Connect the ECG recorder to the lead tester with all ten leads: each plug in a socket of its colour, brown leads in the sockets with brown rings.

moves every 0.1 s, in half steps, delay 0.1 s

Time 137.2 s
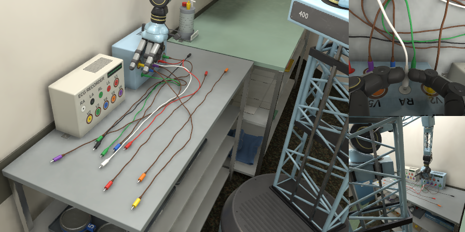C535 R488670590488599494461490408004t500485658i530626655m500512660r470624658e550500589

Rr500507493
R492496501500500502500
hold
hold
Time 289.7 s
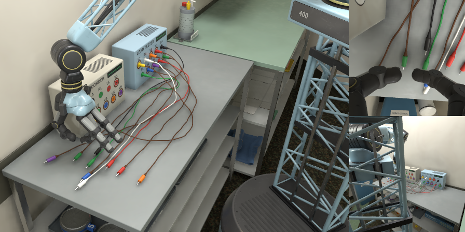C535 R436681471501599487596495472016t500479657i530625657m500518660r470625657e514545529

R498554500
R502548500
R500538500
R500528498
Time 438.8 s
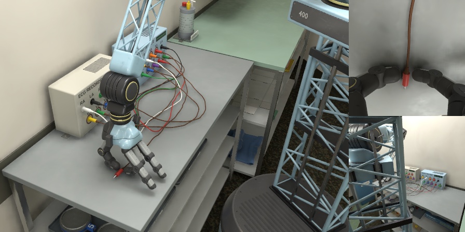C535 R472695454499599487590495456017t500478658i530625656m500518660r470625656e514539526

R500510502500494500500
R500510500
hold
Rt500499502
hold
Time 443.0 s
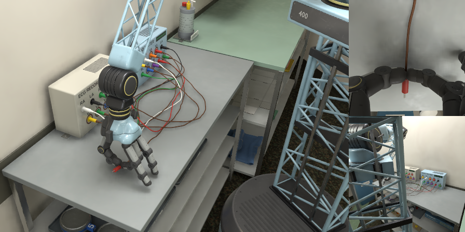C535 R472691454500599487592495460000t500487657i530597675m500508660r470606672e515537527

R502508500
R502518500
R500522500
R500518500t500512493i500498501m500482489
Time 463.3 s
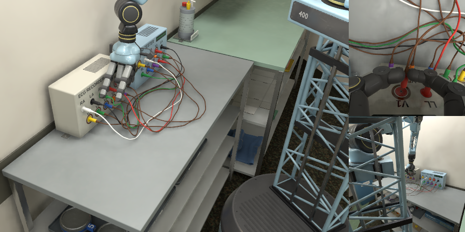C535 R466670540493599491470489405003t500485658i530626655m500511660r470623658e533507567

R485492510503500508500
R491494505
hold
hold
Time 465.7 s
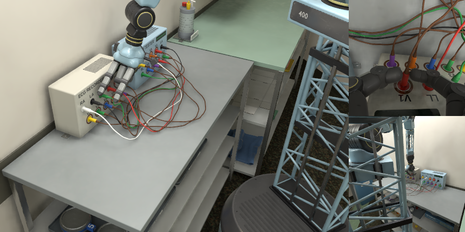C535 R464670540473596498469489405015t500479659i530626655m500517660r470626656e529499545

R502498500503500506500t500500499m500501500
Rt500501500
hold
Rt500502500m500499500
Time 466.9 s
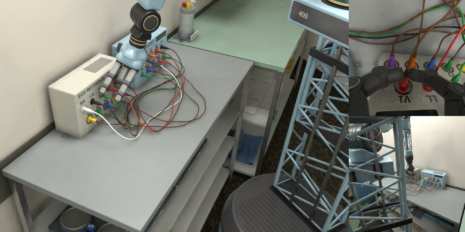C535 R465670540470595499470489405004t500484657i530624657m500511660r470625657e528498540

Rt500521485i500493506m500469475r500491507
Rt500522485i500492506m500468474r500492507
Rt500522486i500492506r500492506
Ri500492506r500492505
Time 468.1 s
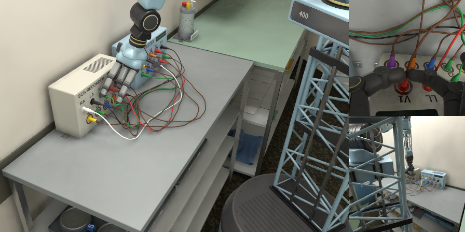C535 R465670540471596499469489405001t500486657i530601674m500510659r470605671e529498541

R479498509
hold
Ri500498501r500493504
hold
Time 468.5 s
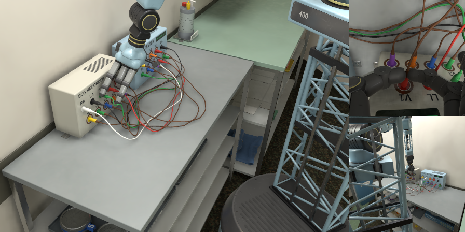C535 R464670541470596498470489405001t500486657i530597676m500510660r470606671e529498543

Ri500499500m500466473r500494503
R490496503t500516489i500507496m500475481r500499500
R494496501t500503497i500517490m500493494r500506496
R496496501t500493501i500517490m500508500r500517488
R498496498t500491501i500516489m500510500r500518487
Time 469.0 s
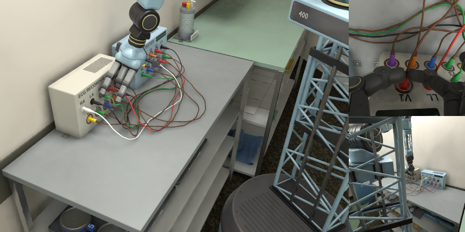C535 R464670541470595499470489405002t500486657i530603672m500511660r470607670e529498542

R500496498t500491501i500514489m500511501r500513490
Rt500495500i500511491m500506501
R502496500t500498500m500502501
R502492500t500501500m500499500
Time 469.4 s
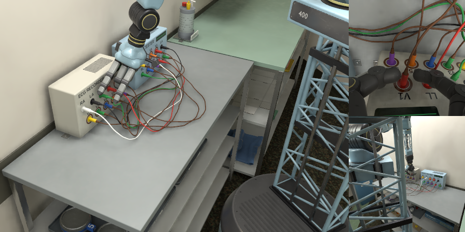C535 R463669541470595499470489405021t500477658i530622658m500521660r470625657e529497541

R506484497t500501500i500502499m500499500
R509476495
R511464495
R513460494
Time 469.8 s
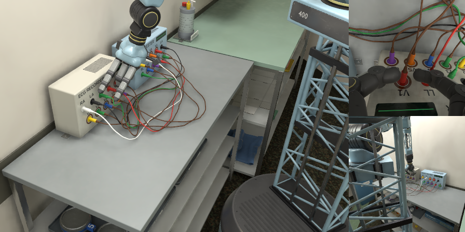C535 R465666540470595499470489405019t500478657i530626656m500520660r470625657e531493541

R512474497
R504490498
hold
hold
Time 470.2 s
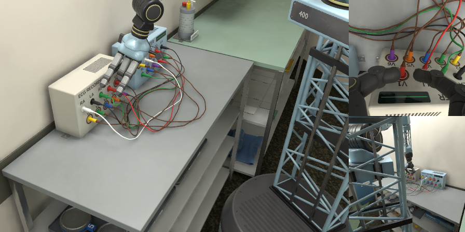C535 R467661539470595499470489405019t500478657i530625657m500520660r470625657e533490541

hold
hold
R510482501t500496500m500504500
R525462503502502502500t500492500m500507500
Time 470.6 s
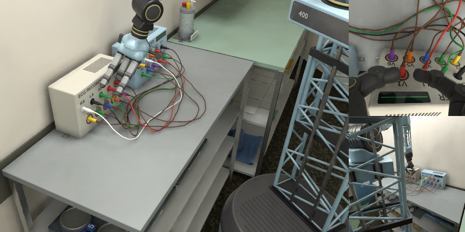C535 R466661539470595499470489405019t500478657i530625657m500520660r470625657e533489541

R549444506505504505500t500489501m500510500
R567442506505504507500t500488501m500511500
R573446507507504509500t500488505m500512505
R572448511509506511500t500488511m500512511e534448401
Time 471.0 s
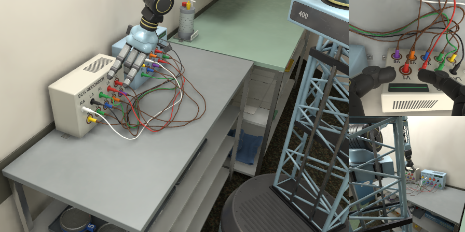C535 R475652540467594501468490406038t500468658i530625657m500530660r470625657e538479532

R572450509512508513500t500489514m500509514e537452409
R574446509514510514500t500491513m500509513e541454412
R576440511516510516500e547456411
R570438509518510518500e550460415
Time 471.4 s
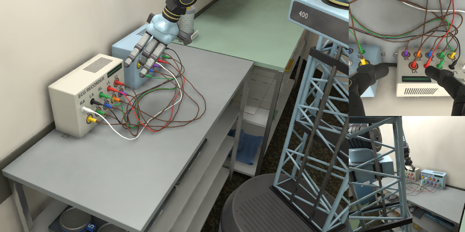C535 R492639542458590511463494407069t500453674i530625657m500546676r470625657e549466510

R564446508518508516500e544470420
R551460506514506512500e534482431
R535474504509504507500t500500499
R521488503506504503500
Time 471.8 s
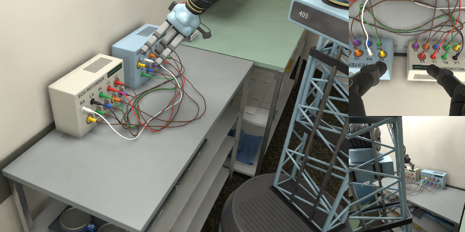C535 R503630544450584521459498409073t500451676i530625657m500547678r470625657e555462500

hold
R502500500
hold
Rt500500501
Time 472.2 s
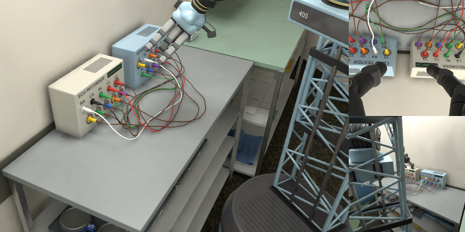C535 R505628544449583524458500409073t500451675i530625657m500547678r470625657e557461496

hold
hold
hold
hold
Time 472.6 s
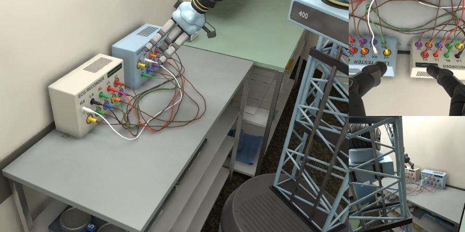C535 R505628544449583524458500409073t500451676i530625657m500547678r470625657e557461496

hold
hold
hold
hold
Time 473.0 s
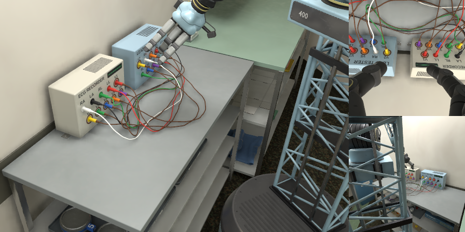C535 R505628544449583524458500409073t500451676i530625657m500547678r470625657e557462496

done
